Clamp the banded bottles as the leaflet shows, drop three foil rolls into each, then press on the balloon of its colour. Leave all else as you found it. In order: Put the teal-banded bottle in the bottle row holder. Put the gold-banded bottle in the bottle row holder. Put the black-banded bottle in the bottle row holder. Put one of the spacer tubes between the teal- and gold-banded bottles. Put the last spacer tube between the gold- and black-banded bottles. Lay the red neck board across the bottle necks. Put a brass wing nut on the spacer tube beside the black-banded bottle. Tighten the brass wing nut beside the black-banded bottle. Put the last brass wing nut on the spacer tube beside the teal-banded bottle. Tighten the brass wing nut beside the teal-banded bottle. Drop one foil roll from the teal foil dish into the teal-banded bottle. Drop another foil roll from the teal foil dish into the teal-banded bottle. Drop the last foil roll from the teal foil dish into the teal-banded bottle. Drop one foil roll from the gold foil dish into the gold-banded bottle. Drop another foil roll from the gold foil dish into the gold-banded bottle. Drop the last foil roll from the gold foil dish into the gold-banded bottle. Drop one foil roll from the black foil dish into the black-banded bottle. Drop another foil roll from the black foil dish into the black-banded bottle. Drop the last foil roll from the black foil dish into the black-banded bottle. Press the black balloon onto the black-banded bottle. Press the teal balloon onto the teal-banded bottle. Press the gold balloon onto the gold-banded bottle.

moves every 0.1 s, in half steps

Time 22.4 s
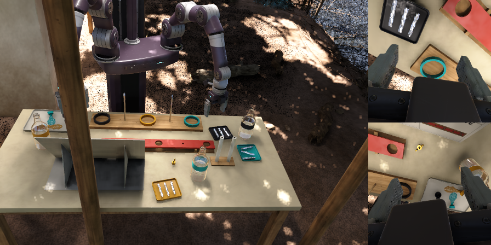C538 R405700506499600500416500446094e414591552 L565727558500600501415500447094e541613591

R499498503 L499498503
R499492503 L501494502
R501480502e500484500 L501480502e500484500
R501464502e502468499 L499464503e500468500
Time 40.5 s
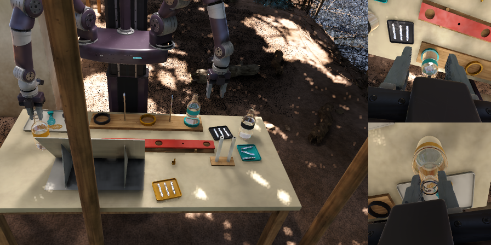C538 R357724515501600500400501491027e367600533 L558688537500600501402500479055e530571563

R498434501
R501424502
R501426502
R501440502
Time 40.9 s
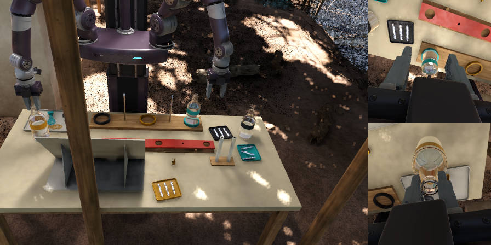C538 R357710515501600500400501491027e370588539 L558688537500600501402500479055e530571563

R500464500
hold
hold
hold
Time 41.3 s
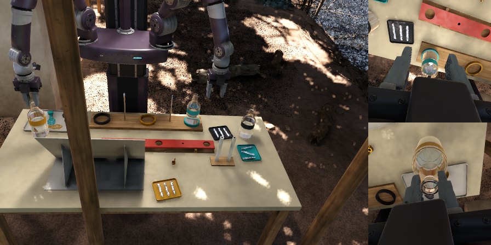C538 R357706514500600500400500491027e371585540 L558688537500600501402500479055e530571563

hold
B499504500
B496512500
B493521500
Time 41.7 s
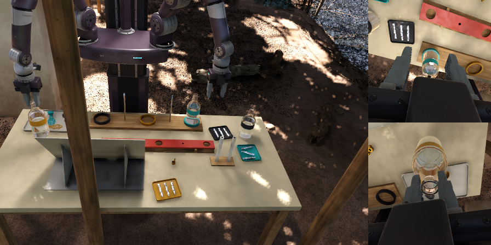C538 R358706515501600500400501491027e373585541 L559687538500600501402501479055e532571564

B491530500
B489538500
B487545500
B485551501
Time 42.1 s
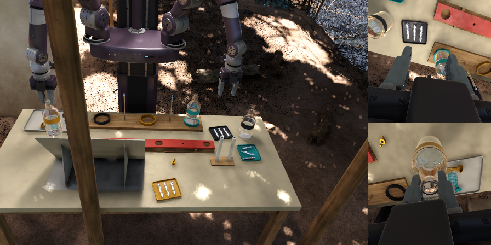C538 R374706521500600500400501491027e388585547 L575688544500600501402500479055e547572570

B483557501
B481561500
B480564500
B480566500
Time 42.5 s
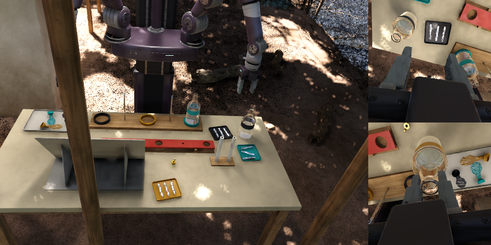C538 R398706531501600500400501491027e412585557 L599688554500600501402500479055e571571580

B479568500
B479568500
B480568501
B481565501
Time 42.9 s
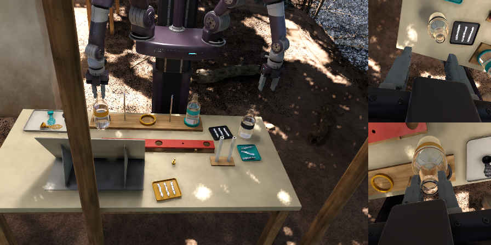C538 R427706542500600500400500491027e440585568 L628688566500600501402500479055e599571591

B481562500
B483556500
B485550500
B487544500
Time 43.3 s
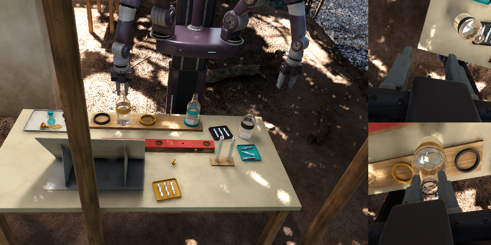C538 R451705552500600500400500491027e464585577 L652688575500600501402500479055e623571600

B489537500
B491530501
R497496502 B493521501
B496512500
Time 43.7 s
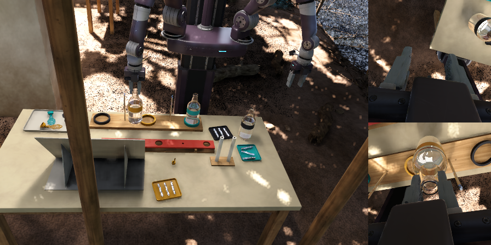C538 R464705557500600500400500491027e477585583 L665688581500600501402500479055e636571606

hold
hold
hold
hold
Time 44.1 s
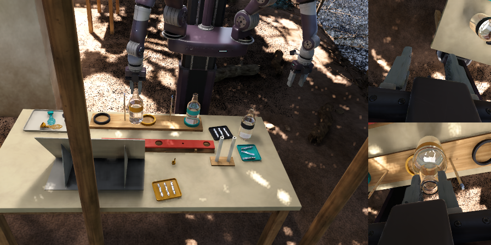C538 R464706557501600500400501491027e478585583 L665688581500600501402500479055e637571606

hold
R519500526
R534510547
R544518565500500500500
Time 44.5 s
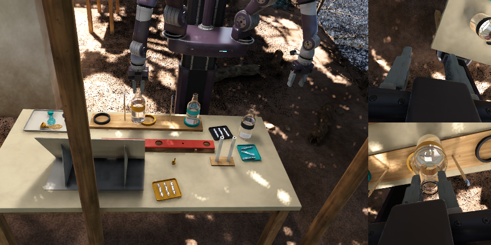C538 R468707562500600500400500491027e479584584 L665688581500600501402500479055e637571606

R549520569
R546518564
R538514554e517510513 Le502500499
R521506532e513508511
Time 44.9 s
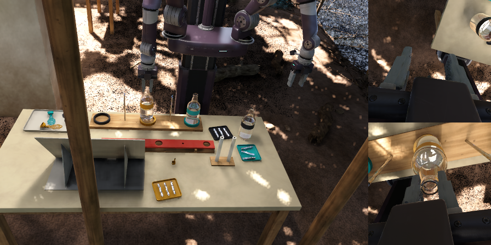C538 R477712574500600500400500491027e482586586 L665688581500600501402500479055e637571606

R507500512e505502504
R499496503500502500500e503500501
R498496501e503498501
Re503500501
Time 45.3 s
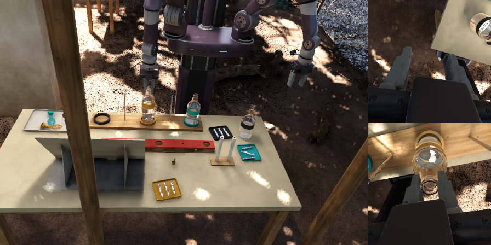C538 R478712576500600500400500492027e483586587 L665688581500600501402500479055e637571606

hold
hold
R500516500500498500500e500520496 Le502500499
R499536498e498540492 Le503500498
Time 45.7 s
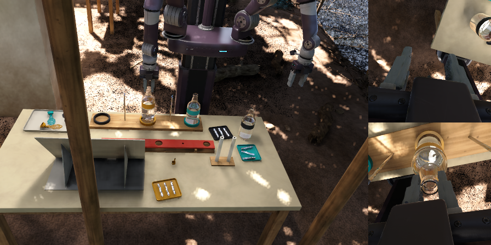C538 R478714575500600500400500491026e483588586 L665688581500600501402500479055e637571606

R498536501e497538490
R498522501e497526495 Le500502500
R499508503e499510498
R500500504e499502498
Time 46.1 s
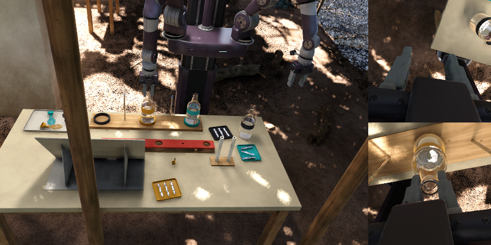C538 R478720575500600500400500491026e482594585 L665688581500600501402500479055e637571606

Re500498500
hold
R500498500500500500528
hold
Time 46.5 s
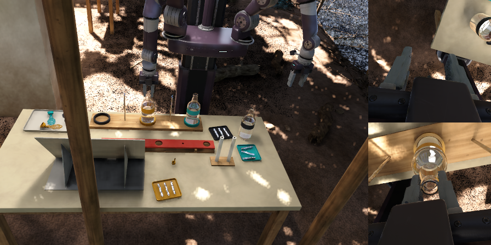C538 R478720575500600500400500491041e482594584 L665688581500600501402500479055e637571606

hold
hold
hold
hold
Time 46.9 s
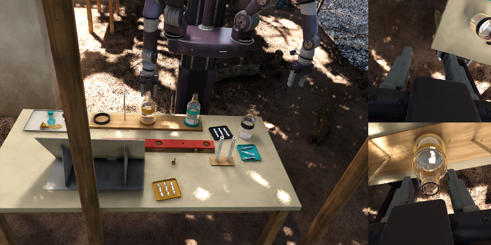C538 R478720575500600500400500491054e482594584 L665688581500600501402500479055e637571606

R502472503500498500500e505474504 Le498500501
R511446503500496500500e516448512 Le498502501
R538442501500490500500e541444523
R567450501500484500500e563456526
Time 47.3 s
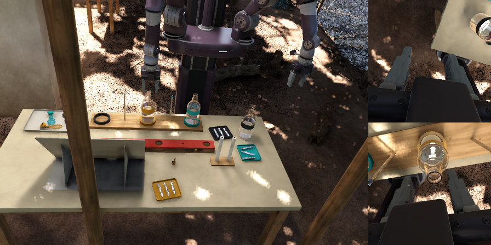C538 R481712575500600500401500488054e486586587 L665688581500600501402500479055e637572606

R591456501500478500500
R604460501500476500500
R608466500502476499500
R610470499501476497500 L498498501
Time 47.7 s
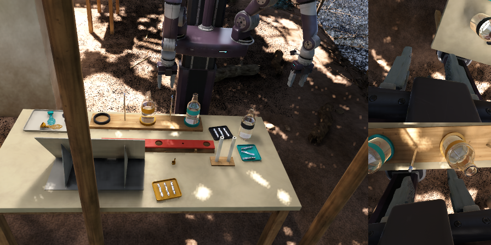C538 R502703575498600500404498472054e503578592 L665688581500600501402500479055e637572606

R612476498501476497500
R614480497501474497500
R615484496501474497500
R615490496501476495500
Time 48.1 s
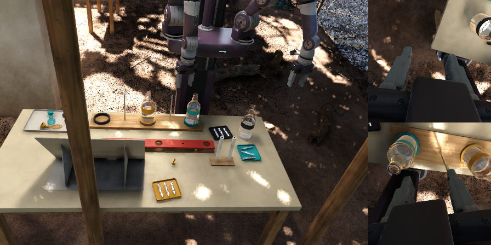C538 R526699573498600499411498455054e519576595 L665688581500600501402500479055e637572606

R615498496501476495500
R614502495501474497500
R613506493501474497500
R613512493500476496500
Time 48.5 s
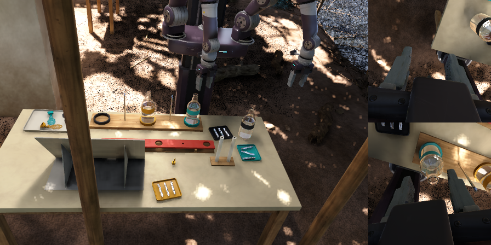C538 R550700571498600500420498440054e533579596 L665688581500600501402500479055e637572606

R612516494500476496500
R613518493501474497500
R613520493501474497500
R612520494501476497500
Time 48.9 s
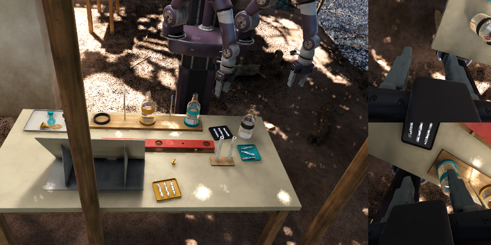C538 R574704569498600500432498426054e547587595 L665688581500600501402500479055e637572606

R612518494501476497500
R612516494500474496500
R614512495500474496500
R612508498501476497500
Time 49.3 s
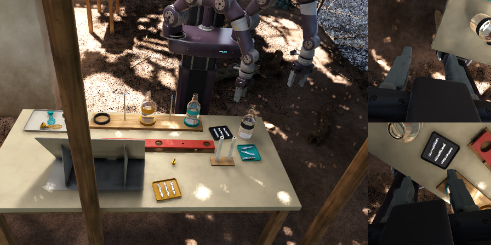C538 R598707567498600500447499415054e559599595 L665688581500600501402500479055e636572606

R603504499501478497500
R588500501500480496500
R551498501
hold
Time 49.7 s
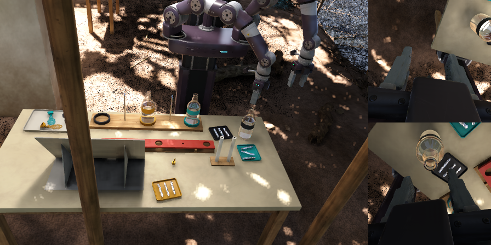C538 R615708567499600500458500409054e567609595 L666688581500600501402500479055e636571606

R501498502
hold
R498504501
R499528498
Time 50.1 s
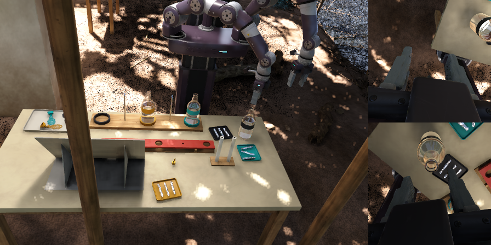C538 R615708567500600500458500409054e567609595 L665688581500600501402500479055e636572606

R498554497
R496564498
R496562500
R496550500
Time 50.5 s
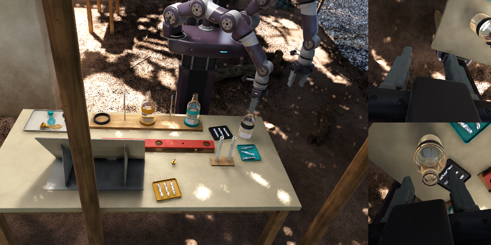C538 R615721566500600500458500409054e569619594 L665688581500600501402500479055e636572606

R497534502
R498514501
hold
R498498501
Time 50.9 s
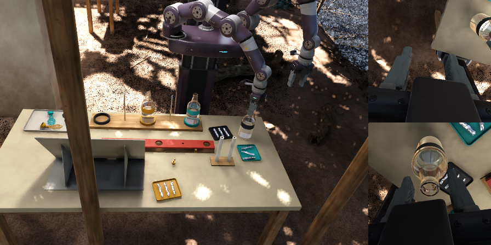C538 R615726566500600500458500409054e569623593 L665688581500600501402500479055e636571606

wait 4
R497496502
hold
hold
hold
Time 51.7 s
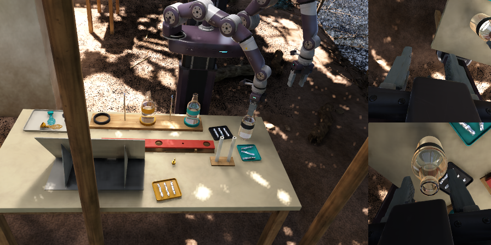C538 R615725566500600500458500409054e569623593 L665688581500600501402500479055e636572606

R498498504498500501460
R498498504498500501460
R498498501500500500460
R498498501500500500490
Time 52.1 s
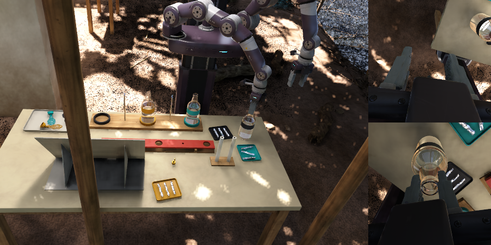C538 R615725566499600500458500409027e570623594 L665688581500600501402500479055e636572606

R497498502500500500490
R497498502500500500490
hold
hold
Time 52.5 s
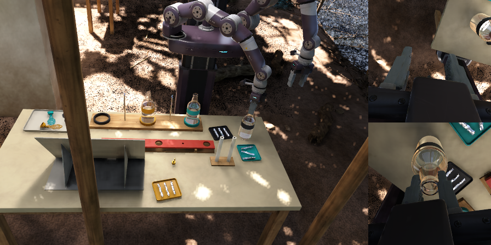C538 R615725566499600500458500409027e570623594 L665688581500600501402500479055e636572606

hold
hold
R491476500500502500500
R481452499501506497500
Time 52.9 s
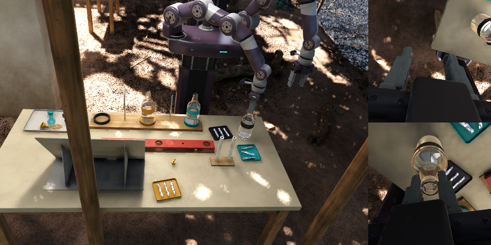C538 R614723566500600500457500410027e569621594 L665688581500600501402500479055e636572606

R456442495501514497500
R426446492500522500500
R407452491499528503500
R402456489501530502500
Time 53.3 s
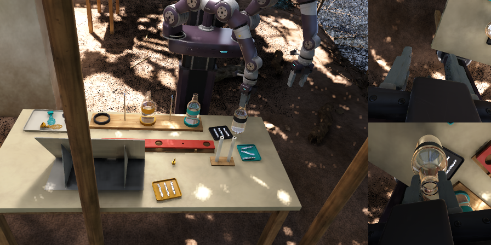C538 R599713564501600499443500418027e561605592 L665688581500600501402500479055e636571606

R398462487501530502500
R399464484501530502500
R397466485501530502500
R397468485501532502500
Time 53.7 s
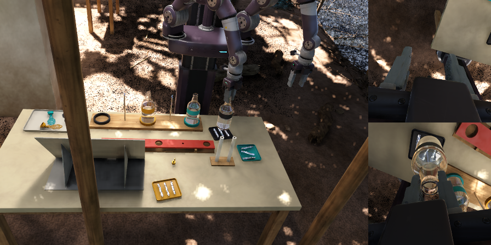C538 R578707561501600500426500433027e549593590 L665688581500600501402500479055e637572606

R396470483501532502500
R396472483501530502500
R396476483501530502500
R396478483501530502500
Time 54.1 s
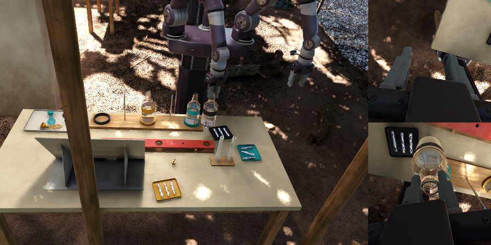C538 R556702557500600500413500451027e537586588 L665688581500600501402500479055e637572606

R394478484500530500500
R394480484500530500500
R396482483501530502500
R394484484501532502500
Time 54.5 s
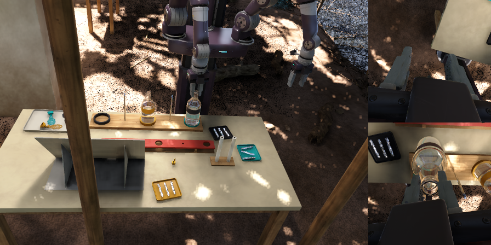C538 R534699554501600501404501471027e523581586 L665688581500600501402500479055e637572606

R395486486498530501500
R395488486498530501500
R394488487500530500500
R394490487501530502500
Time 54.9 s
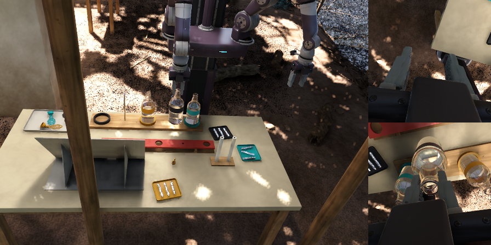C538 R512697551501600500400501493027e510579585 L665688581500600501402500479055e637572606

R393494490499530503500
R391498491498532501500
R392498493500532500500
R394500496500530500500
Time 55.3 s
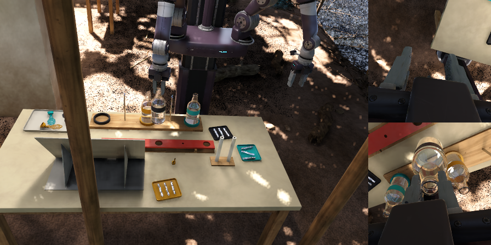C538 R490697549501600501401501516027e497579584 L665688581500600501402500479055e637572606

R393502499499530503500
R393506501499530503500
R395508505500530500500
R393510510500530500500
